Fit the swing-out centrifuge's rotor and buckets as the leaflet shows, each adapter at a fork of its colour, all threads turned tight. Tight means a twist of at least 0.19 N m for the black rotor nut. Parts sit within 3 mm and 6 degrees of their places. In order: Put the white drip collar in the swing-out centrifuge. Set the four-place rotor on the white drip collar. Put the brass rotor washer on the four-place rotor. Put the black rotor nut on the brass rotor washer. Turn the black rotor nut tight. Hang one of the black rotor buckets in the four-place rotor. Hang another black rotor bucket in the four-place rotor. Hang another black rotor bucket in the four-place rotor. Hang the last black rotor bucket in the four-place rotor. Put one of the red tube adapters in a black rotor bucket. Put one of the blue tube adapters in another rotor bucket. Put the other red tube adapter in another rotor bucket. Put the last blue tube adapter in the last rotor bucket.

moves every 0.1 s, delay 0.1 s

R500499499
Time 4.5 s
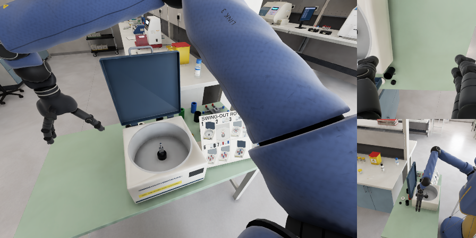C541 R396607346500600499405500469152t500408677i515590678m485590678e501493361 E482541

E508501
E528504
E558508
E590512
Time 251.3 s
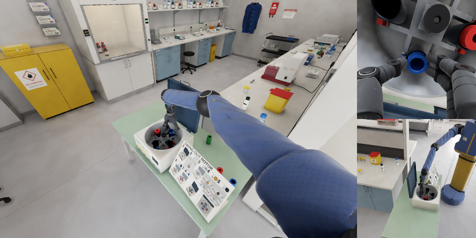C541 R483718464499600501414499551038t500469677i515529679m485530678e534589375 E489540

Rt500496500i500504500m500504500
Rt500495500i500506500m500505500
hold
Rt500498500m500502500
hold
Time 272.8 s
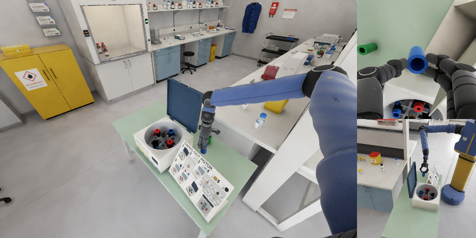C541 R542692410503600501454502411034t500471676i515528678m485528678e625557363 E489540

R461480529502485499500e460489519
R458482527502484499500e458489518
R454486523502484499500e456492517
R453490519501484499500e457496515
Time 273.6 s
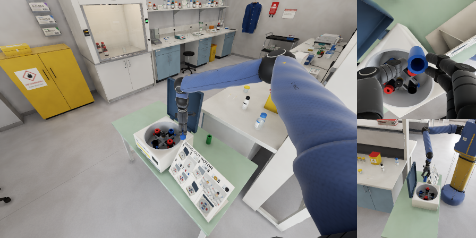C541 R504682430503600504500504400034t500471676i515528678m485528678e588550377 E489540

R448506504499488500500e450509508
R447505503499489500500e448510506
R448510500499489500500e448514504
R448508502499489500500e446511502
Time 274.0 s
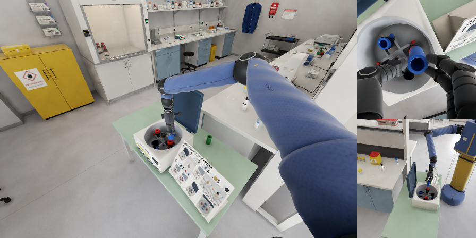C541 R482685432502600502518502402034t500471676i515528678m485528678e565553380 E489540

R448510501499489500500e444513500
R449511500499489500500e444515497
R453508500499489501500e449514495
R459510499499490501500e453515493
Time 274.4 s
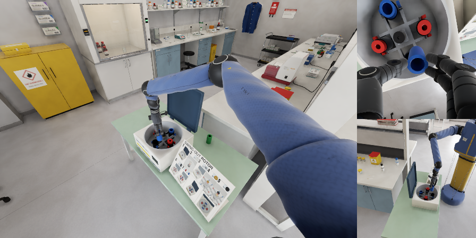C541 R459688433502600500534499406034t500471676i515528678m485528678e542555380 E489540

R472507499500492501500
R483507498500493500500
R493502499
hold
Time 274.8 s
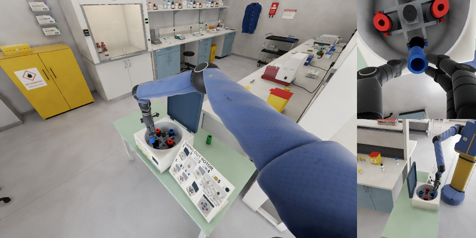C541 R447694433502600498546498411034t500471676i515528678m485528678e528561377 E489540

hold
hold
hold
hold
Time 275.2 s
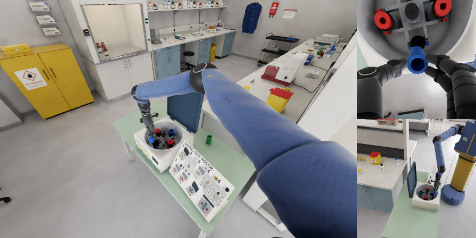C541 R446694433502600499547498412034t500471676i515528678m485528678e527561377 E489540

R499499498
hold
R500499498
hold
hold
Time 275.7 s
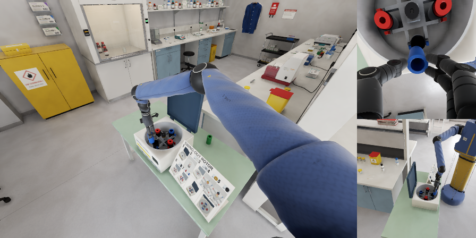C541 R446694433502600499547498412034t500471676i515528678m485528678e527561377 E489540

hold
R506500501
R514502504
R516507504
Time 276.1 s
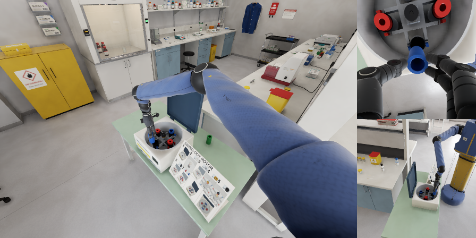C541 R448695433502600499547498412034t500471676i515528678m485528678e528561377 E489540

R512511503499500500500
R506512500
R501510499
R499509499
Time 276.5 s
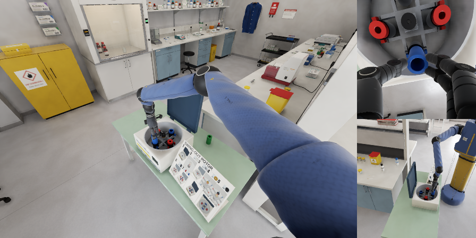C541 R452700435501600498547497412034t500471676i515528678m485528678e530564378 E489540

R499512499
R500519498
R500524498
R500525499501500500500
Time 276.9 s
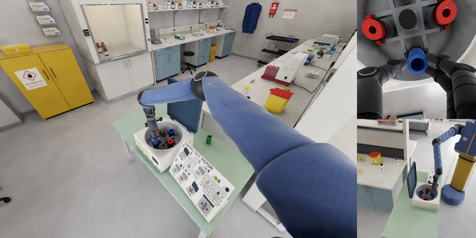C541 R452708435502600498547497412034t500471676i515528678m485528678e529569377 E489540

R500523499
R499517499
R499512498
R500505498
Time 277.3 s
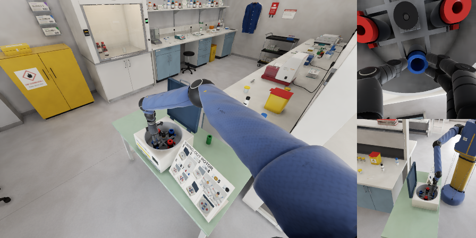C541 R452717435502600498547497412034t500471676i515528678m485528678e526577375 E489540

R500500498
hold
hold
Rt500507499i500494499m500494499
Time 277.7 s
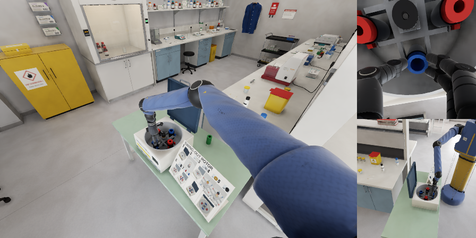C541 R452718435502600498547498412034t500471676i515528678m485528678e526578376 E489540

Rt500499500i500499500m500499500
Rt500499500i500502500m500502500
Rt500498500i500503500m500503500
Rt500497500i500504500m500504500
Rt500495500i500505500m500505500
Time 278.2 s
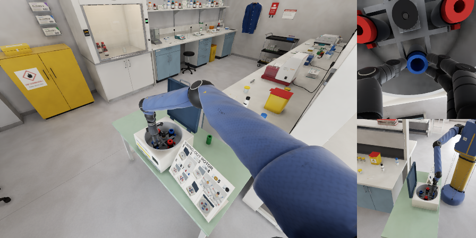C541 R452718435502600498547498412038t500469676i515530678m485530678e526578376 E489540

Rm500503500
Rm500502500
hold
hold
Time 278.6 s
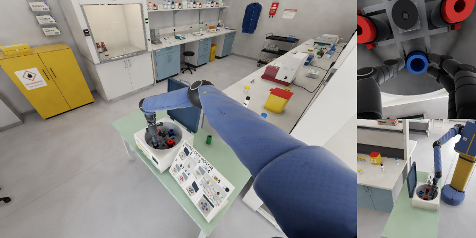C541 R452718435502600498547498412048t500464676i515535678m485535678e526578375 E489540

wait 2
R499491499
R500482499t500495500i500504500m500504500
R503472501t500487500i500513500m500513500
R506466503t500480500i500521500m500521500
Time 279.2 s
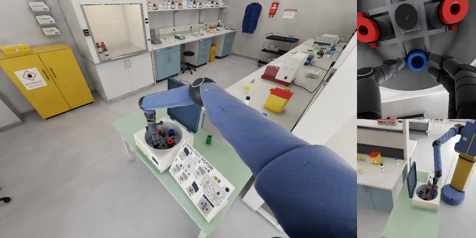C541 R453713435502600499547498412052t500462676i515536678m485536678e527575376 E489540

R512461508t500475500i500526500m500526500
R517459512500500501500t500480500i500520500m500520500
R519458514t500488500e515473504
R520460513500500500500
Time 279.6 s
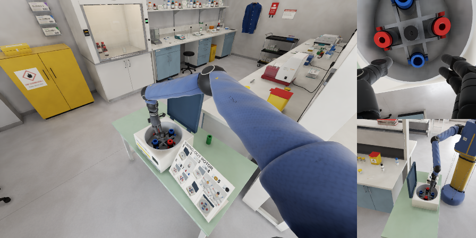C541 R459697440501600499547499412105t500435677i515563679m485563678e535564379 E489540

R518464512500500500500
R516469510
R513476508500500500500
R508483506
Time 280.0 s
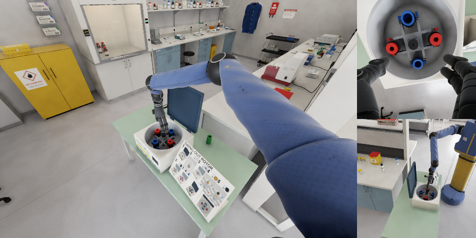C541 R466682445500600500547500412109t500433677i515565678m485565678e543553380 E489540

R504492502
R501496500500500500500
hold
R499498498
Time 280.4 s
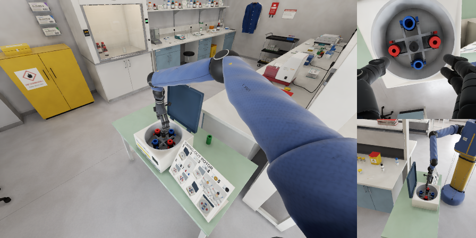C541 R468680447500600500547500412109t500433677i515565678m485565678e545550380 E489540

hold
hold
hold
hold
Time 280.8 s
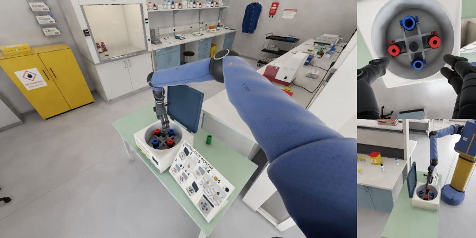C541 R468680447500600500547500412109t500433677i515565678m485565678e545550380 E489540

hold
hold
hold
hold
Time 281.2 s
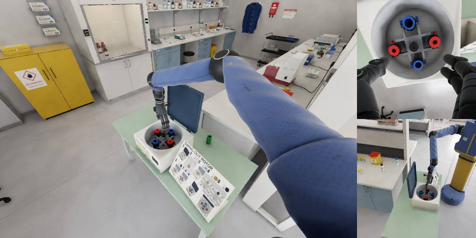C541 R468680447500600500547500412109t500433677i515565678m485565678e545550380 E489540

done
